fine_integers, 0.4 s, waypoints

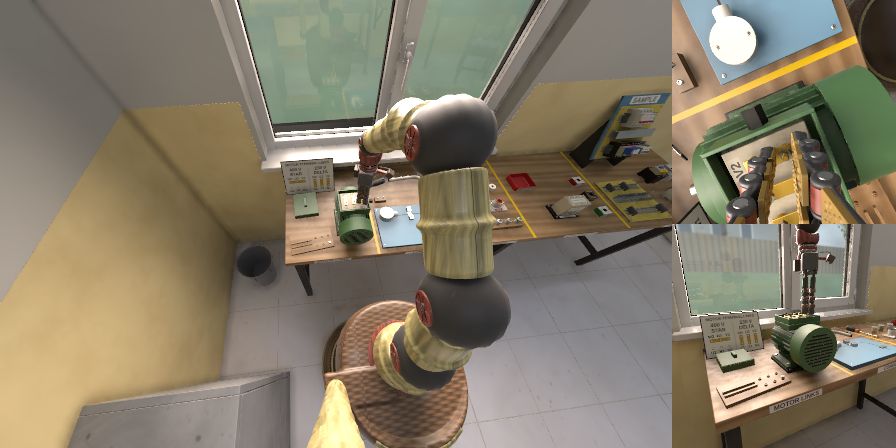R 601 10 209, -1 0 -100, -93 36 1, 14. Camera 46 184 950, 51 -6 -86, -11 -99 0
60088,1004,20890,17796,-25822,-131,1420

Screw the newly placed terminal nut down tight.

60068,1098,20549,27824,-14573,-129,1423
